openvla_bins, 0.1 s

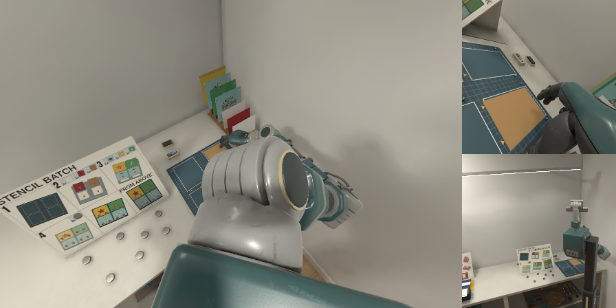R 5 -19 865, -24 44 87, -88 -47 0, 88, tips 15 -4 124, 24 99 125, 6 99 125, -10 40 66, -22 39 59. Base. Head -77 57. Camera 786, 0 -55 -84

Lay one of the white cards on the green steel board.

134 111 122 130 132 138 178 128 130 128 128 124 128 128 124 128 128 128 128 128 128 128 128 128 128 128 128
